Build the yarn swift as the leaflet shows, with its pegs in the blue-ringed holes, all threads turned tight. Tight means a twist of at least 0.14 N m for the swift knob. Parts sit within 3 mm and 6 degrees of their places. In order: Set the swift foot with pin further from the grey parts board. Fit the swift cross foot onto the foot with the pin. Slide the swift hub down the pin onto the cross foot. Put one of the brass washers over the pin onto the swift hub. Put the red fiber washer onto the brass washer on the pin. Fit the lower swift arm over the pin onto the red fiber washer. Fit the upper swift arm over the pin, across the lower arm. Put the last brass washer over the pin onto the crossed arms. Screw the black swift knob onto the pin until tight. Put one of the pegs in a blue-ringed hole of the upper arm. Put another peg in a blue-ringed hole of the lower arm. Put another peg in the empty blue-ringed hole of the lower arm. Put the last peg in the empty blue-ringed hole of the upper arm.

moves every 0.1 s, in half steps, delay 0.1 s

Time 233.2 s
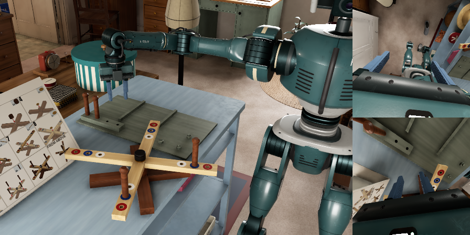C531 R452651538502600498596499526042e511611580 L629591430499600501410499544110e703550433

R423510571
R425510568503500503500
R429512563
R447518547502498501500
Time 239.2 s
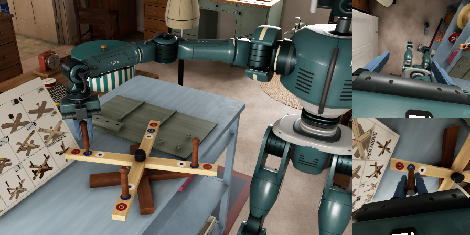C531 R435658484504600498596497527023e494600527 L629591430499600501410499544110e703550433

R501530498500500496500
R500530500498500495500
R499528502499500493500
R500518500
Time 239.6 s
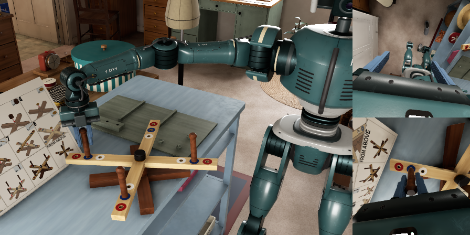C531 R434664484507600497596494526023e495603524 L629591430499600501410499544110e703550433

hold
hold
R502496501502500505500
R504488502502500510500
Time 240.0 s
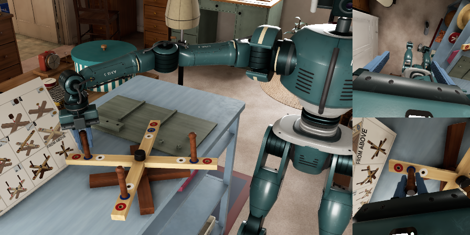C531 R434666484509600497596492526023e495604521 L629591430499600501410499544110e703550433

R504482502502500512500
R504482502500500509500
R503490499499500506500
R500498500501500503516
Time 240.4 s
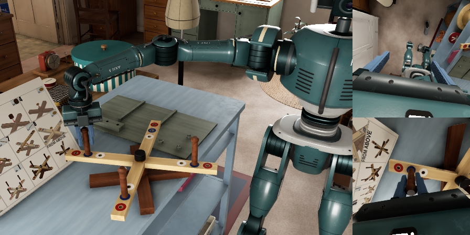C531 R435662484501600498596499526023e494602529 L629591430499600501410499544110e703550433

hold
hold
hold
hold
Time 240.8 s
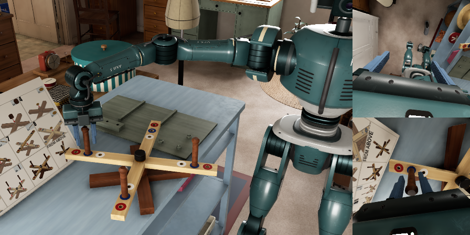C531 R435662484500600499596500526039e494601530 L629591430499600501410499544110e703550433

hold
R500476500
R500450500
R500424500e501470498
R498412506500498500503e504466500
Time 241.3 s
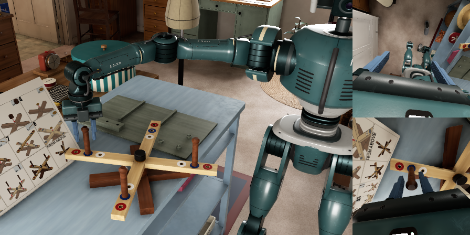C531 R435657484500600499596500526039e494600530 L629591430499600501410499544110e703550433

R492426529504492502500e504472511
R486452557507486503500
R480484583509480504500
R476508596509474504500
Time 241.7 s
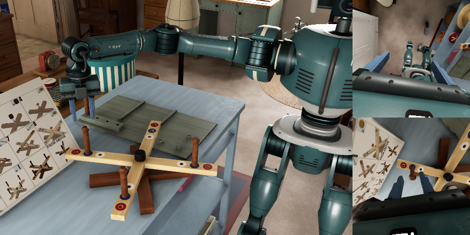C531 R434642491499600501595500532042e495594533 L629591430499600501410499544110e703550433

R474516604511472505500
R473516602512474507500
R473516602512474507500
R475518603511474505500
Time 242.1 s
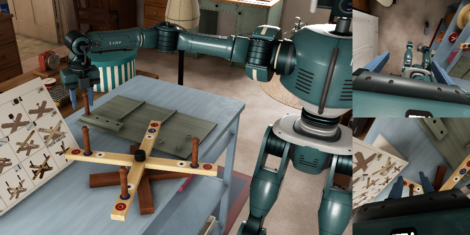C531 R428644512494600508587501550042e496597546 L629591430499600501410499544110e703550433

R473518604510474507500
R473516604509474508500
R473514602509474508500
R472514599509474510500
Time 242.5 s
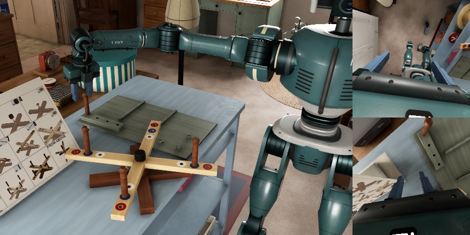C531 R422648535487598513575501566042e498601557 L629591430499600501410499544110e703550433

R472516599509472510500
R475516598509474510500
R476514592509474510500
R478514580509476508500
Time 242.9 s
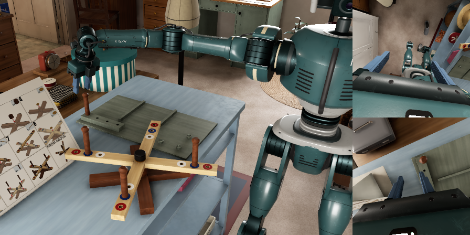C531 R417652557477596516560501580042e502605566 L629591430499600501410499544110e703550433

R484518556507484505500
R489522535
R495516515
hold
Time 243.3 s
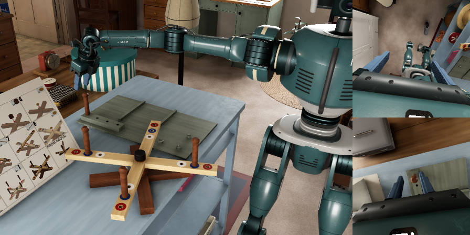C531 R413656570471594516550500587042e503606569 L629591430499600501410499544110e703550433

hold
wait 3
R501502498
hold
hold
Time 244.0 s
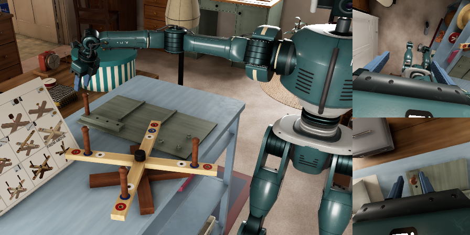C531 R413657570471594517550500587042e503606569 L629591430499600501410499544110e703550433

hold
R499516502
R499536502499498502500
R499552502
R501560503498500499500
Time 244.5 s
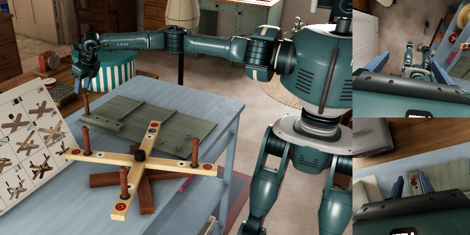C531 R413660571470594516549500587042e503606569 L629591430499600501410499544110e703550433

R500552500
R501542498
R501534498
R500528500
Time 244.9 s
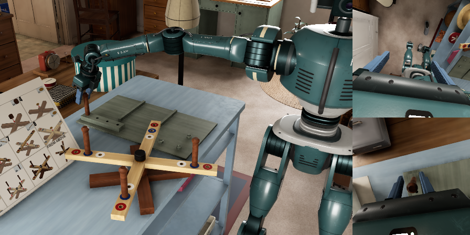C531 R413672571471594516549501587042e502606567 L629591430499600501410499544110e703550433

R500516500
hold
hold
R500500500500500500460
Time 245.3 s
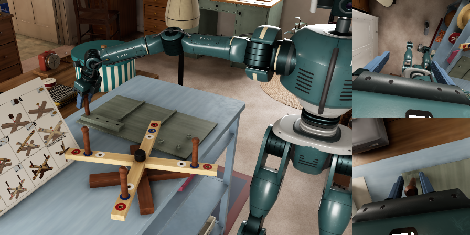C531 R413675571471594516549501587042e502606566 L629591430499600501410499544110e703550433

R500500500500500500460
R500500500500500500462
hold
hold
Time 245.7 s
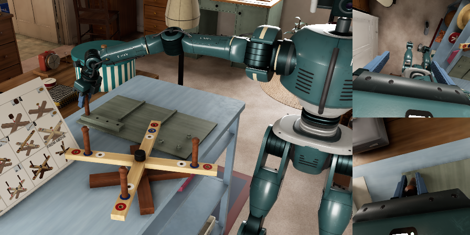C531 R413675571471594516549501587023e502606566 L629591430499600501410499544110e703550433

hold
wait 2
R500476500
R503452497
R523440482e523512543
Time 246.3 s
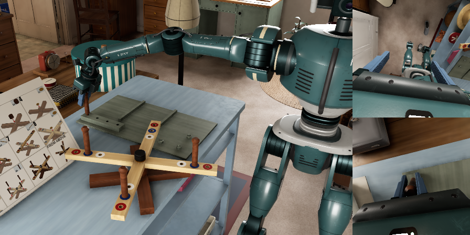C531 R413672571471594516549501587022e502606567 L629591430499600501410499544110e703550433

R542438468e535524554
R561452455
R577470442
R586480437
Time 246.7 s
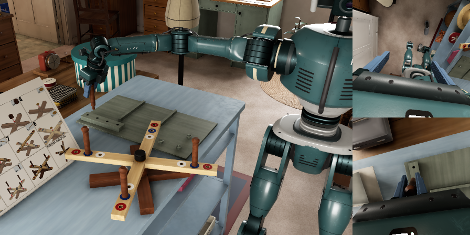C531 R424661563470594516549501587022e509610577 L629591430499600501410499544110e703550433

R586482437
R587482435e527512527
R587482435e517512516
R587484435e514510513
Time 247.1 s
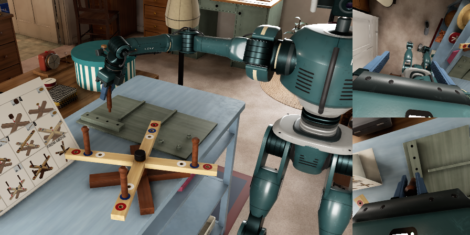C531 R442656549470594516549501587022e516613586 L629591430499600501410499544110e703550433

R589484436e509506508
R590484434e503500503
R587484435e495498496
R580488441e492492494
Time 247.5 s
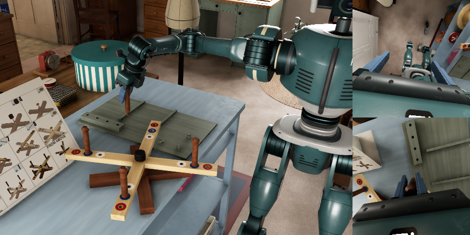C531 R460651536469594516550501587022e518614588 L629591430499600501410499544110e703550433

R570494450e490484493
R549514462e490482493
R527528479
R512522492
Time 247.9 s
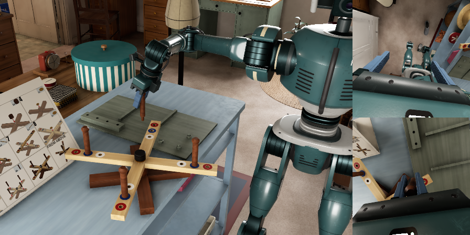C531 R473652526470594516550501587022e516611586 L629591430499600501410499544110e703550433

R503508497
hold
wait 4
R499498502
hold
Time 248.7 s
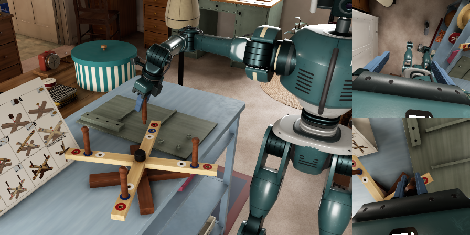C531 R474654526470594516549501587022e516611586 L629591430499600501410499544110e703550433

hold
hold
R519508491498500499500
R534516482497500501500
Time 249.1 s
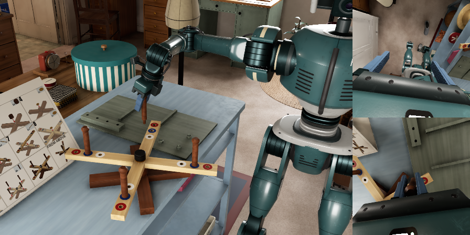C531 R474653526470594516549501587022e516611586 L629591430499600501410499544110e703550433

R533522484497500501500
R522524490496500500500
R511526496496500500500
R503530499496500500500e509510508
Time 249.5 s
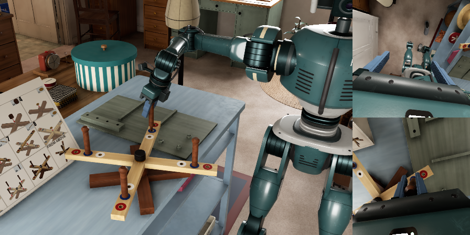C531 R480658523470594513549504587022e517610587 L629591430499600501410499544110e703550433

R499530502496500500500
R499530502493500501500
R502534501493500501500
R500536500496500500500
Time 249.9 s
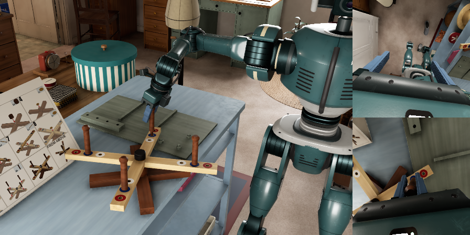C531 R480663523469594509549508587022e519612589 L629591430499600501410499544110e703550433

R497534501
hold
hold
R498528506
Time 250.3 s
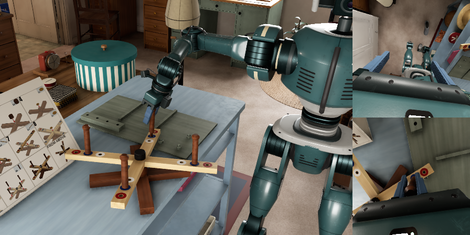C531 R481664522468594507549510587022e520612589 L629591430499600501410499544110e703550433

hold
hold
R499506502500500500500
hold
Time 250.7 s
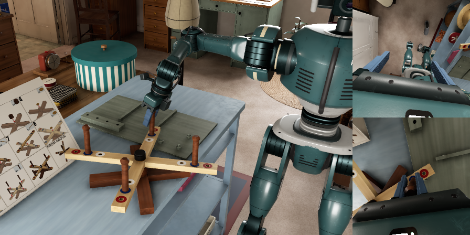C531 R481667523469595507549510586022e520612590 L629591430499600501410499544110e703550433

hold
R498510504498500499500
R500512504496500500500
R500512504497500501500
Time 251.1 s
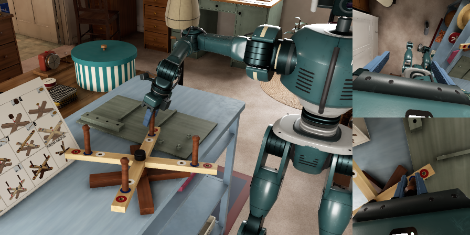C531 R480667523469595505549511586022e521612590 L629591430499600501410499544110e703550433

hold
hold
R497512501504500500500
R498514499507500499500
R498514499510500498500
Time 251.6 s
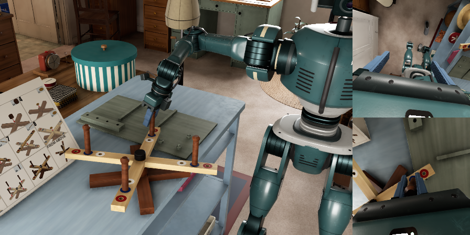C531 R481667523468595505549512586022e522612591 L629591430499600501410499544110e703550433

R498514499
R498514499505500498500
hold
hold
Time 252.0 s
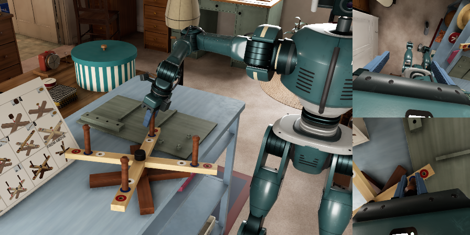C531 R480667523469595508549509587022e519611589 L629591430499600500410499544110e703550433

hold
R499518502500500500500
R498520504496500500500
R498520504
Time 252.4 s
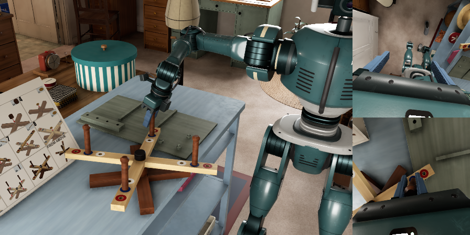C531 R480668523469595508549509587022e519611589 L629591430499600501410499544110e703550433

hold
hold
R498504499507500499500
R496492498514500497500
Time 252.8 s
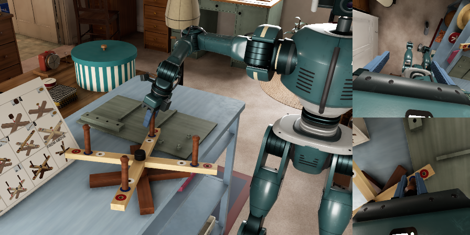C531 R480668523468595506549511586022e521612590 L629591430499600501410499544110e703550433

R496484498515500496500e474494475
R496480498512500497500e480500480
R498484499
R500494500504500502500
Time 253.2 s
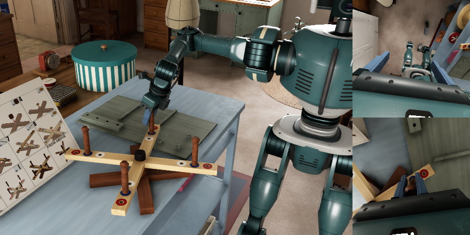C531 R480664522471594514549502587022e516611586 L629591430499600501410499544110e703550433

R500500500502500501500
hold
hold
R499500502500500500517
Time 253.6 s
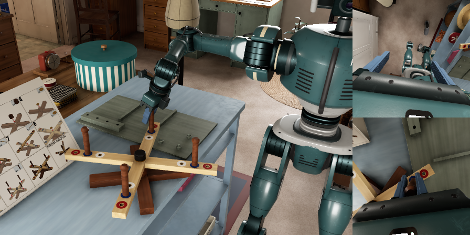C531 R480664522470594516549501587022e516611585 L629591430499600501410499544110e703550433

hold
hold
hold
hold
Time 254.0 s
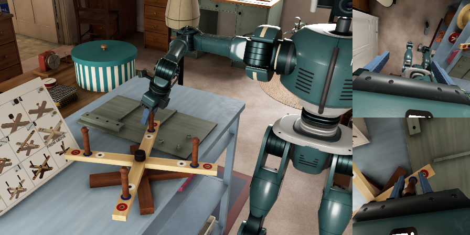C531 R480664522470594516549501587039e516611586 L629591430499600501410499544110e703550433

hold
hold
R500476500
R500448500
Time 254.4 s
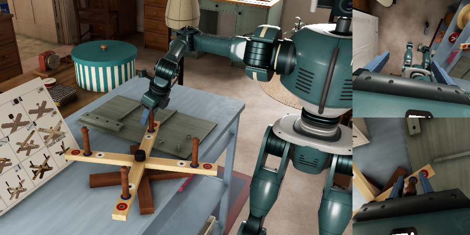C531 R480663522470594516549501587039e516611586 L629591430499600501410499544110e703550433

R501424498
R500410500500498500540
R503416503500492500540e496480498
R506432507500484500540e504472506
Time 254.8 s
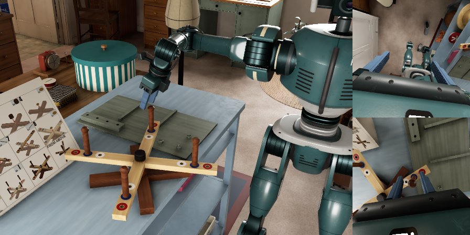C531 R480646522470594515548502588048e515610585 L629591430499600501410499544110e703550433

R508454508502474501540e512474514
R508468508502466501540e521478522
R509476508500462500539e526478526
R509478510500462500500e533472530 Le500502500
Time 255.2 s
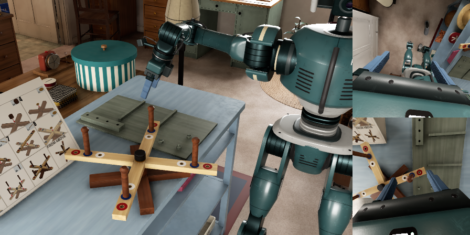C531 R481635524467594509528501596084e518605588 L629591430499600501410499544110e703550433

R510478511500462500500e535476526
R511476509500462500500
R509476508500464500500
R509476510500464500500
